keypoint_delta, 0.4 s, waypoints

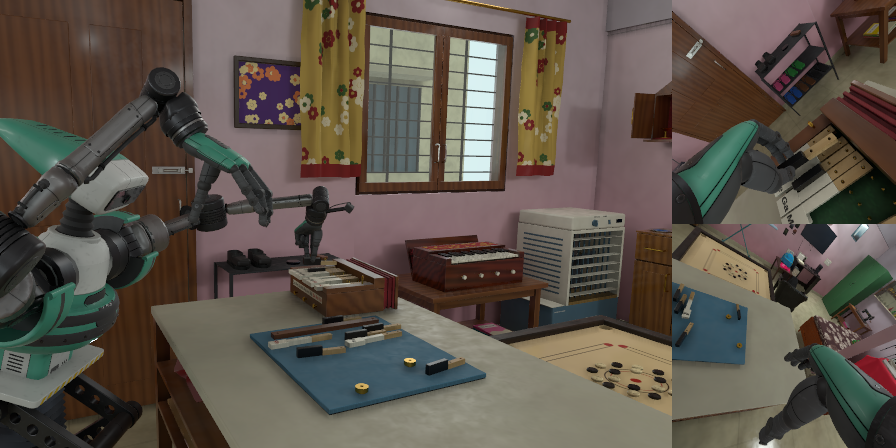R -171 108 863, 0 100 0, 100 0 -5, 96, tips 15 -12 123, 21 106 124, 4 106 125, -13 107 122, -28 104 102. L -72 337 1691, -3 100 -2, 35 -1 -94, 8, tips 16 -36 124, 24 -59 126, 6 -59 125, -10 -41 59, -22 -40 53. Base. Camera 466, 0 13 99, 100 -2 0

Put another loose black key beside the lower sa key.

R500500500 L500503507499499508503499492t500493498i500504499m500503498r500501501l500500500 B500500500
